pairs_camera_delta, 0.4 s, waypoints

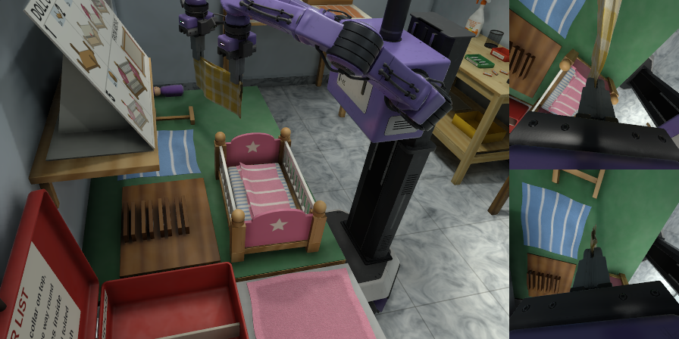R -173 -352 1189, -6 77 64, 76 -38 53, 3. L -50 -255 1080, -5 77 64, 76 -38 52, 3. Base. Camera 793, 5 -77 -63

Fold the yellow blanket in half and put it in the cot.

R: position x=+3 y=+3 z=-3 rotation rx=-0.1 ry=+0.8 rz=+0.6 grip=-3 | L: position x=+0 y=+4 z=-4 rotation rx=-0.1 ry=+0.8 rz=+0.6 grip=+1
